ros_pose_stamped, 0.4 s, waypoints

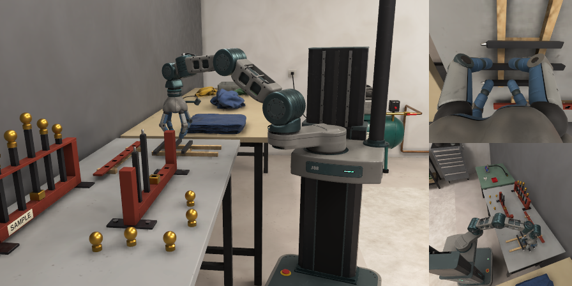R 44 -618 67, 0 0 -100, 87 -49 0, 52, tips 0 -36 157, 36 0 157, 0 36 157, -35 0 157. Base. Camera 1462 195 452, -88 -40 -26, -40 91 -3
pose: {position: {x: 0.0439, y: -0.6185, z: 0.0673}, orientation: {x: -0.863, y: -0.506, z: -0.001, w: 0.002}}
gripper: {position: 0.0524}
thumb: {thumb_x: 0.0000, thumb_y: -0.0356, thumb_z: 0.1572}
index: {index_x: 0.0355, index_y: 0.0000, index_z: 0.1572}
middle: {middle_x: 0.0000, middle_y: 0.0358, middle_z: 0.1570}
ring: {ring_x: -0.0355, ring_y: 0.0000, ring_z: 0.1573}
base: {forward: 0.0000, left: 0.0000, turn_left: 0.000}

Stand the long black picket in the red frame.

pose: {position: {x: 0.0446, y: -0.6179, z: 0.0630}, orientation: {x: -0.862, y: -0.506, z: 0.001, w: 0.000}}
gripper: {position: 0.0501}
thumb: {thumb_x: 0.0000, thumb_y: -0.0335, thumb_z: 0.1572}
index: {index_x: 0.0335, index_y: 0.0000, index_z: 0.1573}
middle: {middle_x: 0.0000, middle_y: 0.0338, middle_z: 0.1571}
ring: {ring_x: -0.0330, ring_y: 0.0000, ring_z: 0.1573}
base: {forward: -0.0001, left: 0.0000, turn_left: 0.000}
